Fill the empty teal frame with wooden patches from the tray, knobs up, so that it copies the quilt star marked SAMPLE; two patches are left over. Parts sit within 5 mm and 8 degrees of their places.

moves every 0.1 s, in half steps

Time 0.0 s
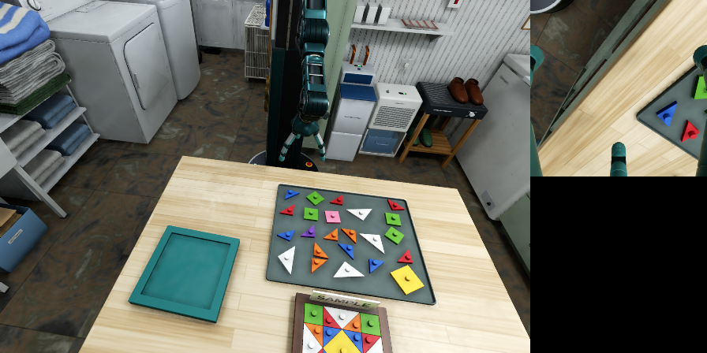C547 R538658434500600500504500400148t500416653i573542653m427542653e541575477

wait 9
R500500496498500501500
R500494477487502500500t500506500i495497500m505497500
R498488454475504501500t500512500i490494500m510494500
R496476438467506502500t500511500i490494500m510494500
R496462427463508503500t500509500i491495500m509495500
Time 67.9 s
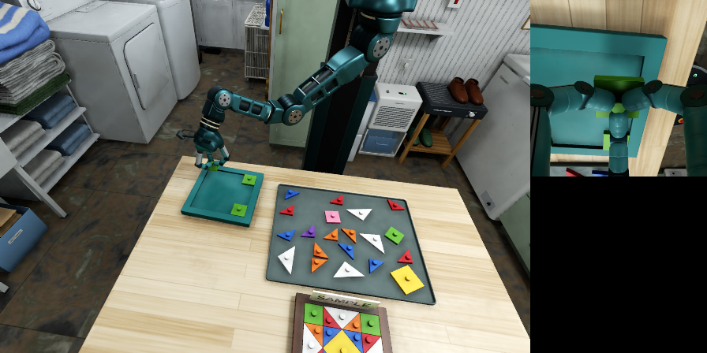C547 R459664418501600500560500580009t500487635i511506636m489506636e526630455

hold
hold
hold
R496514506500502500500t500512492i483489484m517489483
R493528511500504500500
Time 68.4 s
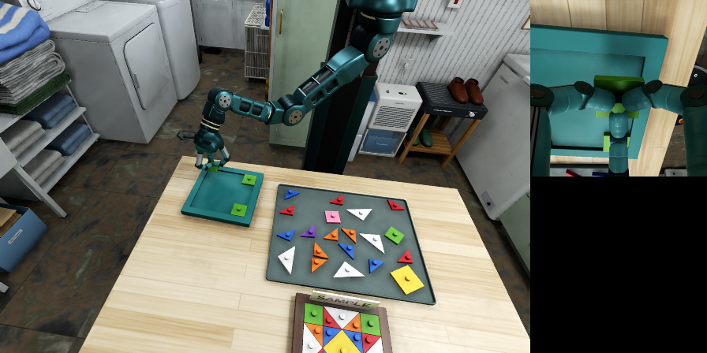C547 R459665418501600500561500580009t500487635i511506636m489506636e526630455

R493534511
R498530505
R501520502
hold
hold
R498498501
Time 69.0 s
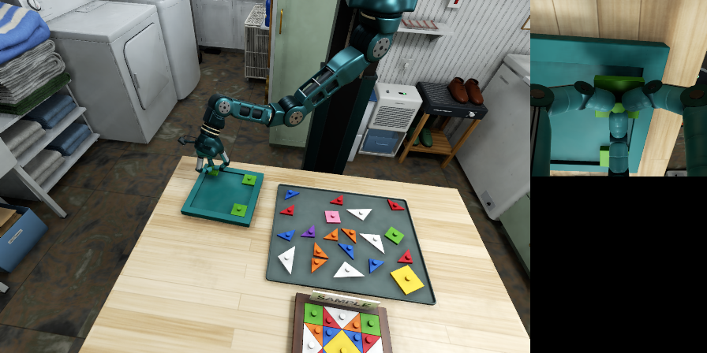C547 R458671420501600500562500579009t500487635i511506636m489506636e527632457

hold
hold
R500508500
R502514499498502501500
R502518499
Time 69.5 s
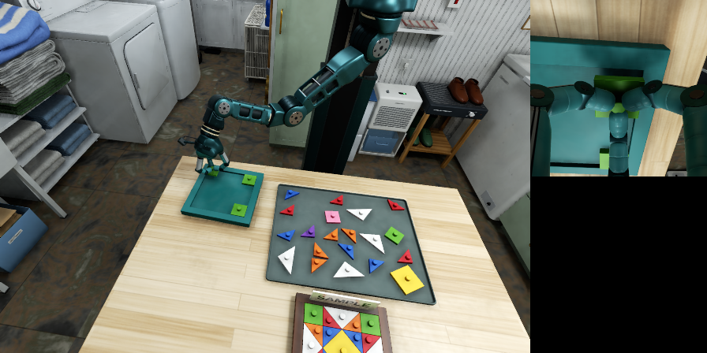C547 R458673420501600500562500578009t500487635i511506636m489506636e528632457

R500514500
R500514500
R500512500
R500510500
R499508503
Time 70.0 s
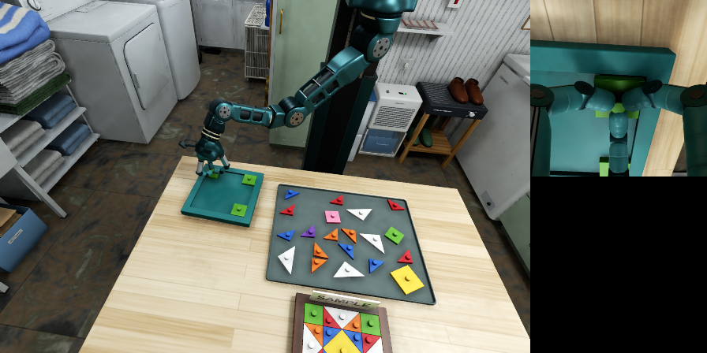C547 R458676420500600499562500578009t500487635i511506636m489506636e528633457

R499508503
R499506503i483489484m517489483
R500502500i483489484m517489483
Ri483489484m517489483
Ri483489484m517489483
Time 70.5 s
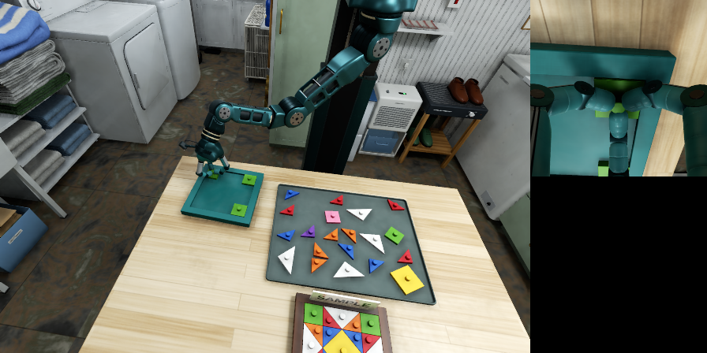C547 R457677420500600499562500578009t500487635i511506636m489506636e528633457

Rt500511492i483489484m517489483
Rt500509495i487491489m514491488
Rt500503498i495497496m505497496
R500500500t500499500i501500500m499500500
Rt500498500
R500498500t500498500i502501500m498501500
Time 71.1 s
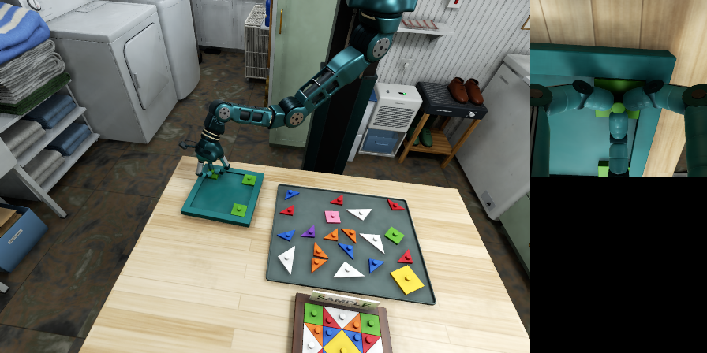C547 R457677420500600499562500578012t500485636i512507636m488507636e528633457

Rt500498500i502501500m498501500
R500498500t500495500i505503500m495503500
Rm495503500
hold
hold
hold
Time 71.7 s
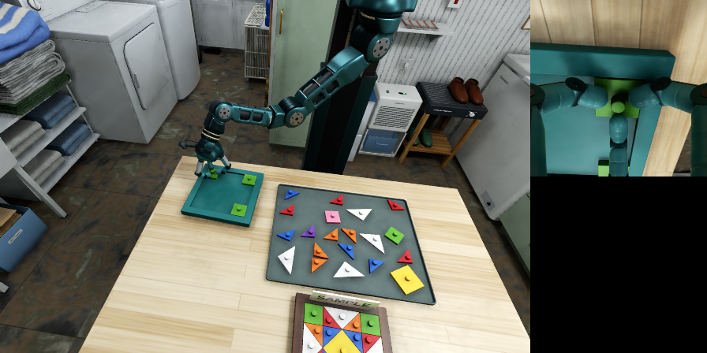C547 R457677420500600499562500578023t500480636i517510636m483510636e528633457

R503478497500498500500
R507456491500496500500
R523444464501490502500
R544450436500484500500
R561464417500480500500
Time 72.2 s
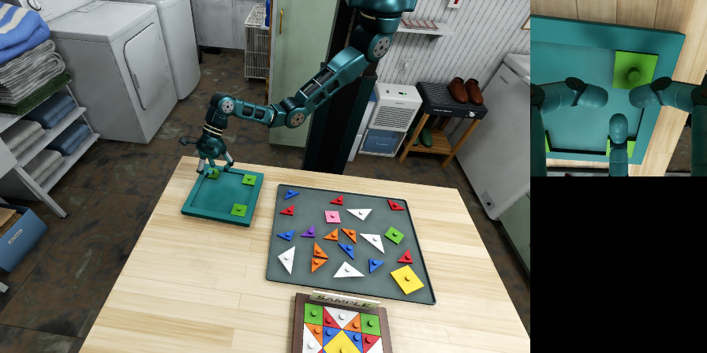C547 R462667413500600499557501582024t500480636i517510636m482510636e529632454

R569480412502478499500
R573492415502476499500
R576496418500476500500
R579498421499476498500
R584500423499476498500
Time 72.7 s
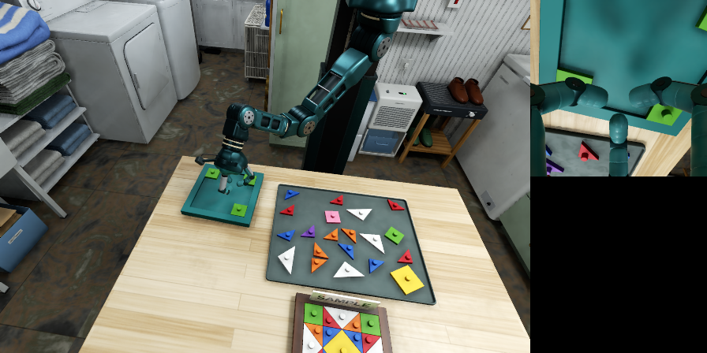C547 R481664392500600500539500592024t500480636i517510636m482510636e537634443

R587500424500476500500
R591500429500476500500
R593500435499476498500
R594500439499476498500
R598500442500476500500
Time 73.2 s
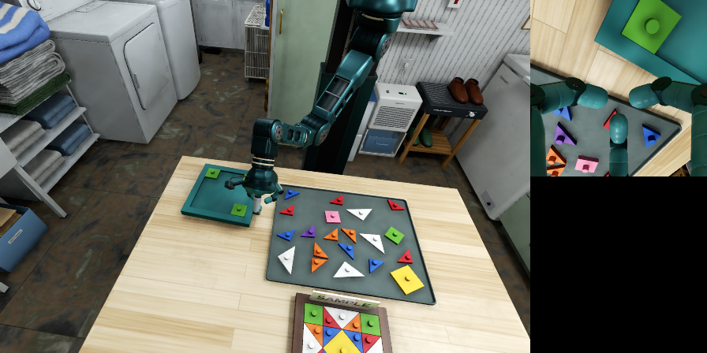C547 R504664374500600500518500598024t500480636i517510636m482510636e547636434

R599498446500476500500
R603500450499474498500
R605500456499474498500
R607500460500474500500
R608500464500476500500
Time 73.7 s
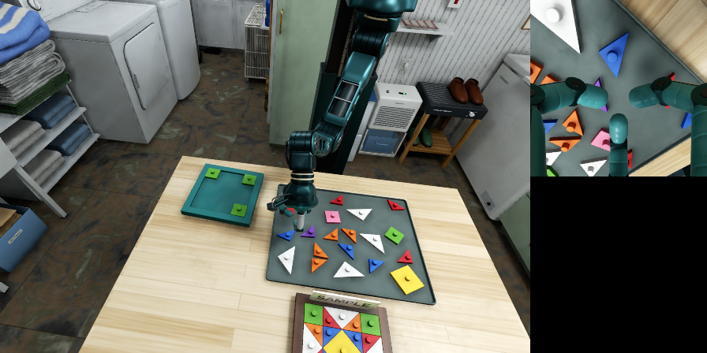C547 R530664361500600500496500600024t500480636i517510636m482510636e559639428

R610500469499476498500
R610500475499474498500
R610498480500474500500
R611500484500474500500
R614500489499474498500
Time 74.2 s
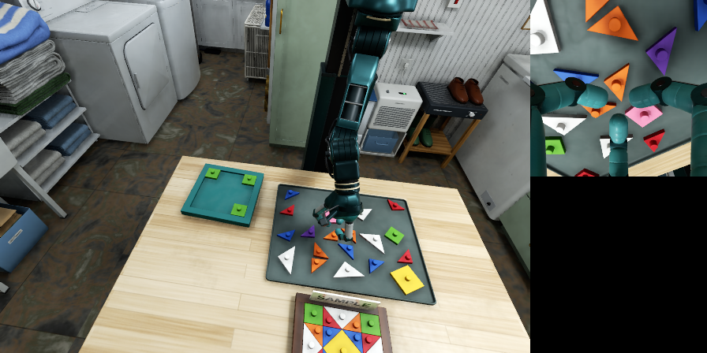C547 R559664355499600500474500596024t500480636i517510636m482510636e572641425

R614500496499474498500
R613500500500474500500
R613500504500474500500
R612502509500474500500
R611506516499474498500
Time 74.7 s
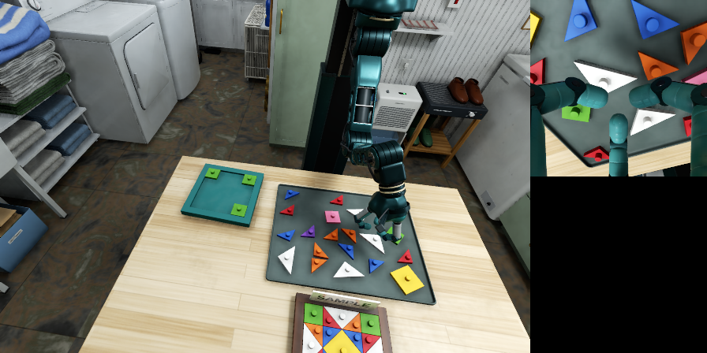C547 R588664355499600499452500588024t500480636i517510636m482510636e585644425

R606518520501474497500
R595528520502476499500
R566536516500484500500
R535536508499492498500
R512526504499496498500
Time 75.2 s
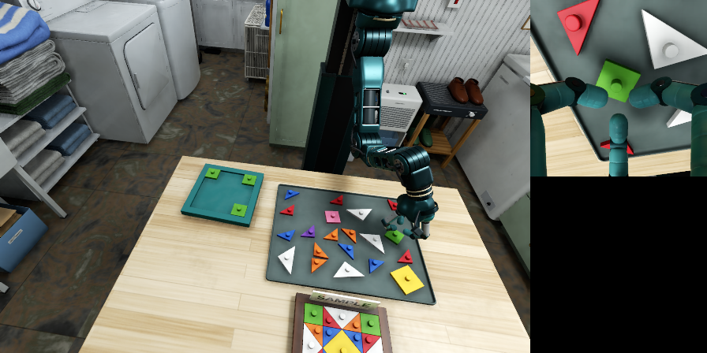C547 R608671359500600500438500578024t500480636i517510636m482510636e593647430

hold
hold
hold
R501512502
R501526502502500499500
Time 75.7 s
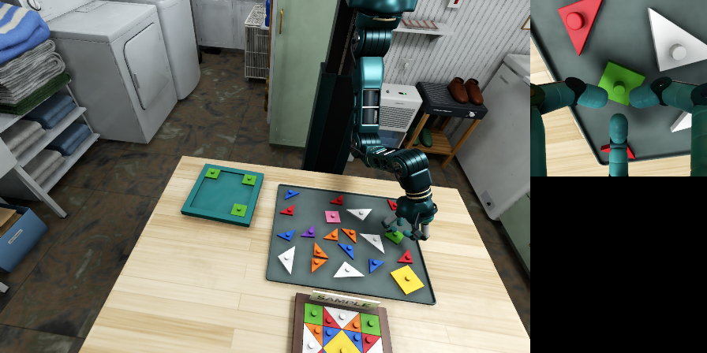C547 R608673359500600499437501578024t500480636i517510636m482510636e593648431

R501532502
R498528501
R497522499
R498516501
R500508500
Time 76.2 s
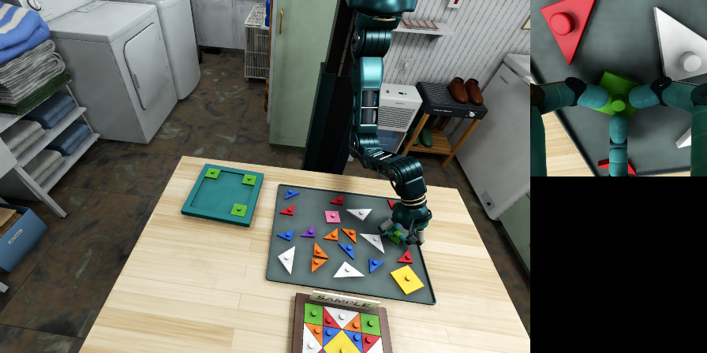C547 R608680359500600500437500578024t500480636i517510636m482510636e593650433

hold
hold
Rt500503500i498499500m502499500
Rt500505500i496498500m504498500
hold
Rt500504500i496498500m504498500
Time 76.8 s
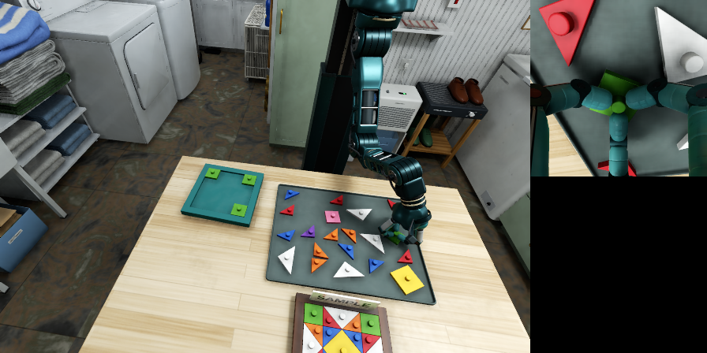C547 R608680359500600500437500578016t500485636i514508636m486508636e593650433

Rt500503500i496498500m504498500
Rt500503500i496498500m504498500
Rt500504500i496498500m504498500
Rt500501498i496498497m504498497
Rt500506495i489494491m511494491
Rt500511490i483490484m517490484
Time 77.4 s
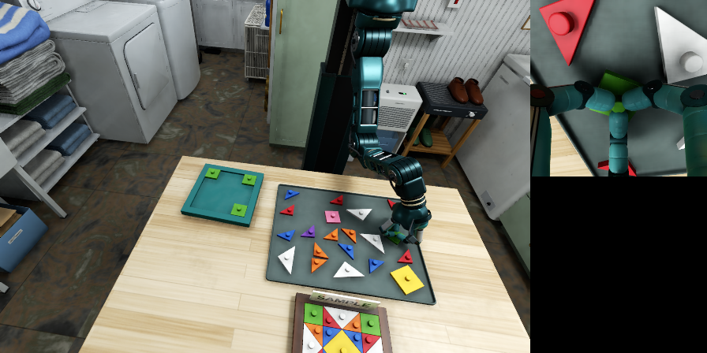C547 R608680359500600500437500578009t500487635i511506636m489507636e593650433

Rt500512491
Ri483490485m517490485
hold
hold
R500484500
R499466496500502500500
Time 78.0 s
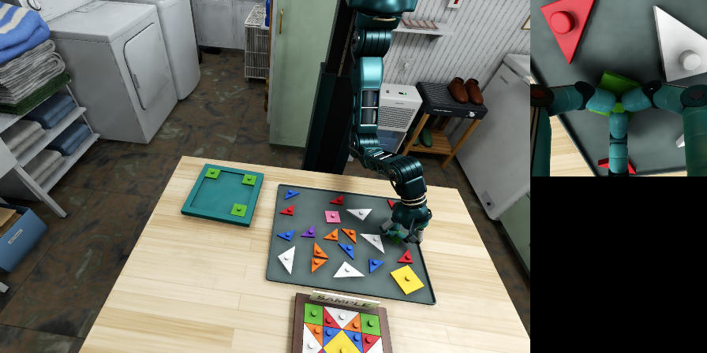C547 R608678359500600500437500578009t500488635i511506636m489507636e593650433

R487442483500504500500
R473432468500508500500
R456440446500512500500
R442462432500516500500
R431478425500518500500
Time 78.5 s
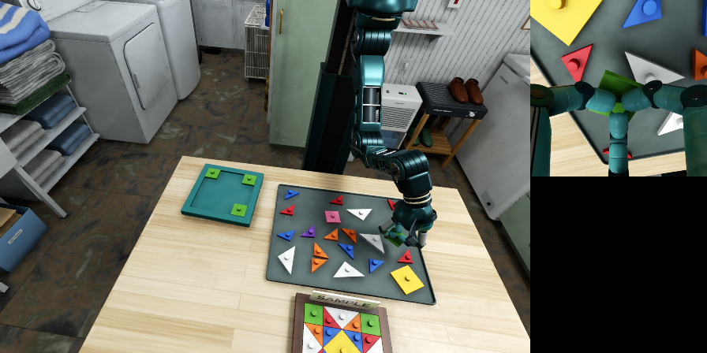C547 R598665348501600500445500584009t500488635i511506636m489507636e590640422

R428488427500520500500
R427494431498518501500
R430498439498516501500
R444500455498512501500
R463500469498508501500
